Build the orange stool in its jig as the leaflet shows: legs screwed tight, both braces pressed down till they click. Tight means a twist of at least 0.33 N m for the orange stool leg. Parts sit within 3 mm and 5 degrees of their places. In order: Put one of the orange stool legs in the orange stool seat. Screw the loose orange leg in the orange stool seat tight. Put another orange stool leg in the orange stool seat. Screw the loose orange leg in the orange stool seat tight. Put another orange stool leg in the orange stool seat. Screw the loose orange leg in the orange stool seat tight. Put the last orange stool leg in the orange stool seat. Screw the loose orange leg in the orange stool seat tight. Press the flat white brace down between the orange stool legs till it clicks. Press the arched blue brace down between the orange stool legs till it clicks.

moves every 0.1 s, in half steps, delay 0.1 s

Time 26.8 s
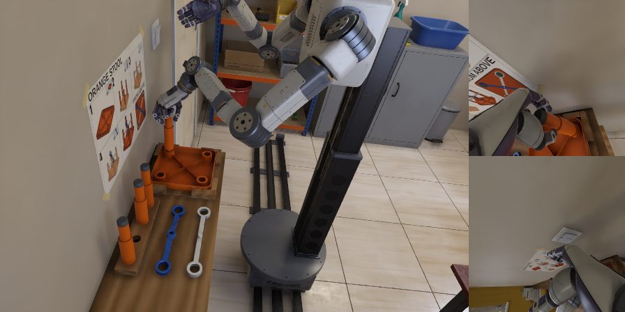C538 R476568536497486401410543497096t515488623i521606624m504606625r487607622l472604602e553621615 L456657502500600501591500542034t515478624i524429625m506429625r490460565l478461559e525619440

L502500501496408499500
L504500501496450499500
hold
hold
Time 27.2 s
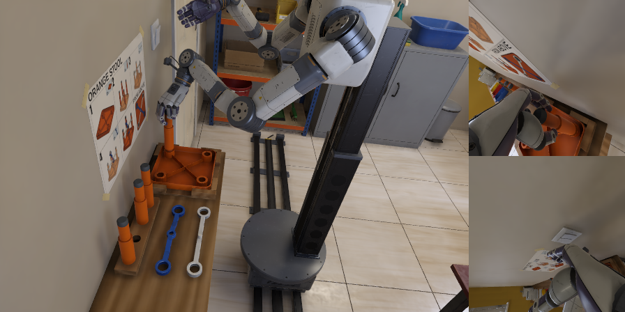C538 R476568536497486401410543497096t515488623i521606624m504606625r487607622l472604602e553621615 L456657503500600500557500582034t515478624i524429625m506429625r490460566l478461559e523620458

hold
hold
Lt500496500i500504500m500504500
L499500502500502500500
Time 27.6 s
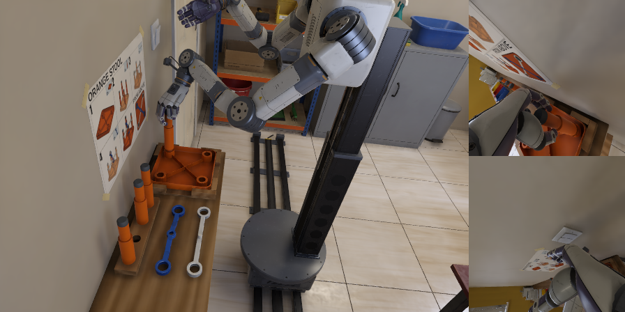C538 R476568536497486401410543497096t515488623i521606624m504606625r487607622l472604602e553621615 L457657502500600500557500582034t515478624i524429625m506429625r490460566l478461559e523620458

L500500500500504500500i500504500m500504500
Lt500497500i500504500m500504500
L501502498500502500500t500497500i500504500m500504500
L498502499500510500500t500497500i500504500
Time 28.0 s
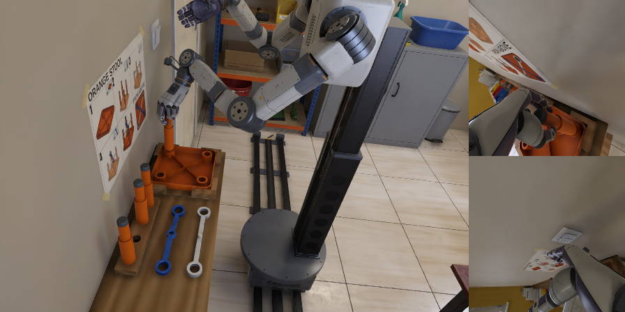C538 R476568536497486401410543497096t515488623i521606624m504606625r487607622l472604602e553621615 L457657502500600500559500581024t515473624i524434625m506435625r490460566l478461559e523620458

L498500499501548498500t500501500i499500500m500500501
L500502500501588498500t501489497i499505498m500504498r500500499l500500499e505496405
L501502498500610500500t502477493i498510497m499510496r500500497l501500497
L501502498502616501500t502472490i498513496m499513494
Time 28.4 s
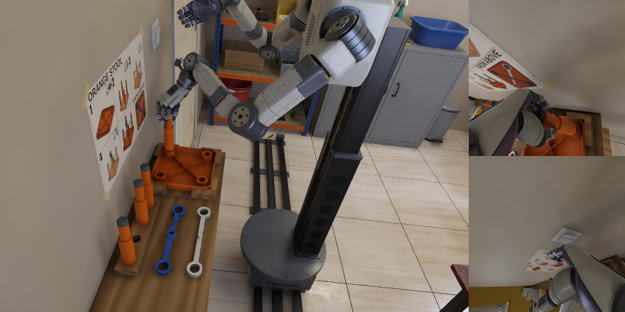C538 R476568536497486401410543497096t515488623i521606624m504606625r487607622l472604602e553621615 L456658502500600499587500550020t516472624i524436625m506436625r490460566l478461559e523620448

L500500500503616499500r500500497
L500500500501616498500t500475491i498514496m500513495r500500497l501500498e499452403
L498502499503610499500t500477492m500512495l500500498
L500502500503604499500t499480493i499512496m500511496r500500497l500500498
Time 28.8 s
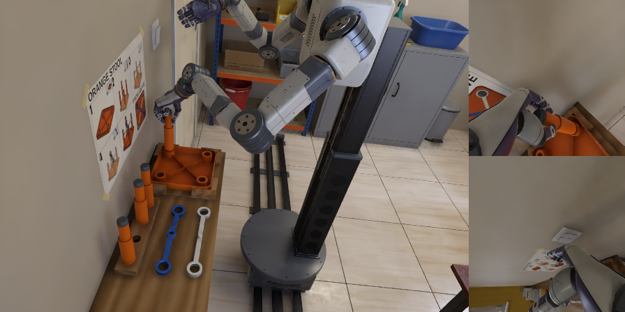C538 R476568536497486401410543497096t515488623i521606624m504606625r487607622l472604602e553621615 L456658502500600498595499470018t517470624i523436625m506437625r490460562l479461556e524613427

L500502500503598499500t499481494i499510497m500509497r500500497l500500498
L500502500503592499500t498483495i499509497m500508497l500499498e469446479
L498502499503588499500t498485496i499508498m500508497r500499498l500499498
L498502499501586498500t499486496i499507498m500507497l500499498
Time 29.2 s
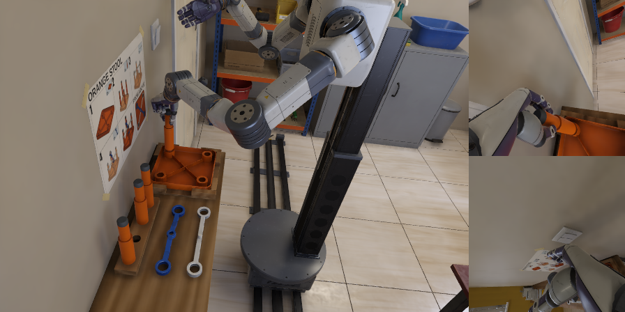C538 R476568536497486401410543497096t515488623i521606624m504606625r487607622l472604602e553621615 L456658502500600499555499416019t516471624i524437625m506437625r490460559l479460553e520602418

L498502499501584498500t499486496r500499498
L497502501503574499500t499487496i499506498r499499499l500499499
L499500502503542499500t498488496m500506497
Lm500506498r499498499
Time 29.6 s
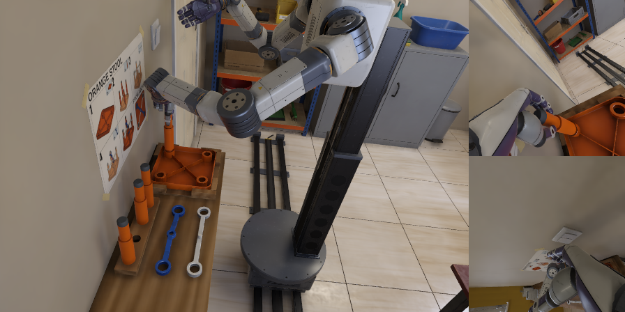C538 R476568536497486401410543497096t515488623i521606624m504606625r487607622l472604602e553621615 L456658502500600500504500400019t516471624i524437625m506437625r490459557l478459551e514598424

L500500500t499485495i499507498m500507497
Lt500482495i499508498m500508497
Lt500485495i499507498m500507497
L500500500500498500500t500494498i499503499m500503499
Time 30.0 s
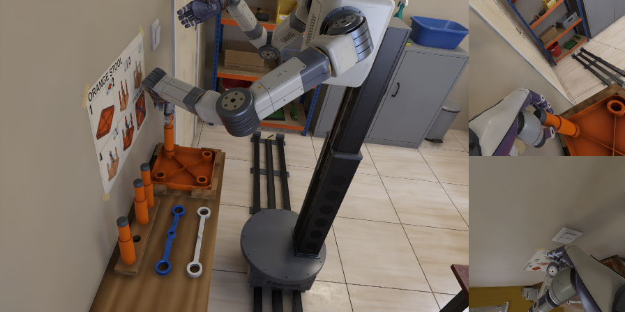C538 R476568536497486401410543497096t515488623i521606624m504606625r487607622l472604602e553621615 L456658502500600500502500400019t515471624i524437625m506437625r490458556l478458551e514598425

L500502500500494500500t500501500i500499500m500499500
L500502500500468500500t500503500i500497500m500497500
L501502498498438499500t500504500i500495500m500495500
L501500498498420499500t500505500i500493500m500493500r500501504l501502502e527510463
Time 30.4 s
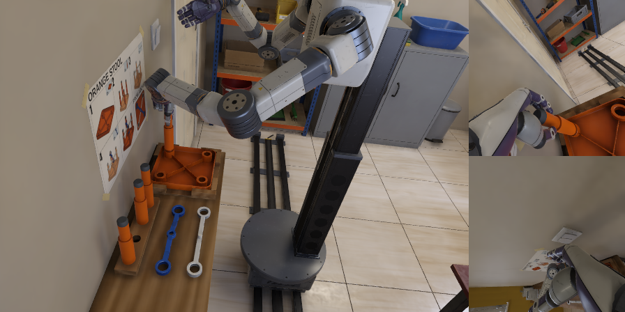C538 R476568536497486401410543497096t515488623i521606624m504606625r487607622l472604602e553621615 L456658502500600499517499401024t515474624i524435625m506435625r490458556l478458551e515599423

L500498500499416502500m500495500l501503503
L501500503501416503500t500502500r501503504l500502505
L501500503500414500500r500501505
L500500500500406500500m501500500l501500503
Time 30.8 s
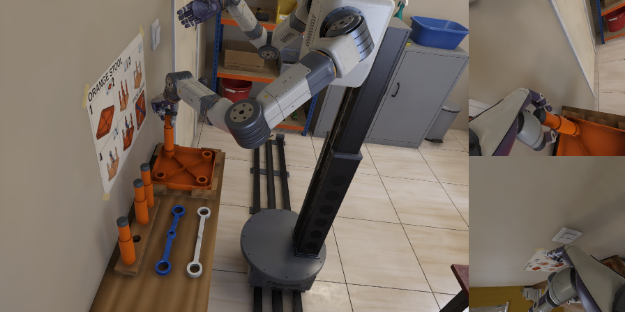C538 R476568536497486401410543497096t515488623i521606624m504606625r487607622l472604602e553621615 L456658502500600499569499428034t515478624i524429625m506429625r490460561l478461555e520602418

L499498502499396502500r500499503l501500502
L499500502499390502500r500500502
L499500502497386501500r500500502l500500502
L500500500498382499500e494538606
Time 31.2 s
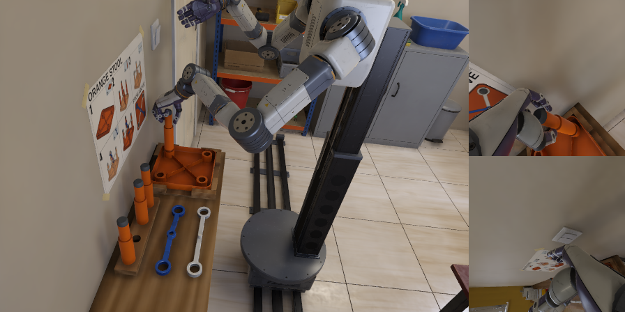C538 R476568536497486401410543497096t515488623i521606624m504606625r487607622l472604602e553621615 L456658502500600500600500493034t515478624i524428625m507429625r490460565l479461558e523612426

L500500500498384499500
L502500501498382499500
L506502502496392499500
L505502504496434499500e490496573
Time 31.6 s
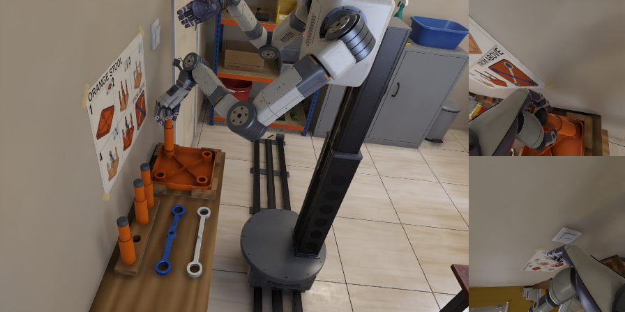C538 R476568536497486401410543497096t515488623i521606624m504606625r487607622l472604602e553621615 L456658502500600501572499569034t515478624i524428625m507429625r490460566l479461559e523618448

L502502501496476499500
hold
L503500499
hold
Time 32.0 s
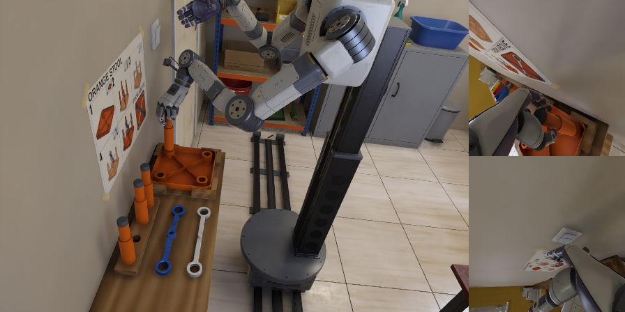C538 R476568536497486401410543497096t515488623i521606624m504606625r487607622l472604602e554621615 L456658502500600499558501582034t515478624i524428625m507429625r490460566l479461559e521618457

Lt500491500i499504500m500504500
L499500502
L498500499501502498500t500497500i500504500m500504500
Lt500503500i500504500m500504500
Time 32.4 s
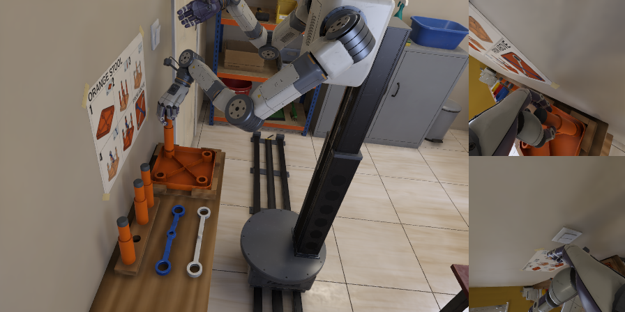C538 R476568536497486401410543497096t515488623i521606624m504606625r487607622l472604602e554621615 L457658502500600499558501582024t515471624i523432625m507432625r490460566l479461559e521618457

L499500497500502500500i500504500m500504500
L500500500500504500500i500504500m500504500
L499500502500532500500t501492499i500502499m500502499
L499502502500574500500t502479495i499508498m499507497r500500497l500499498
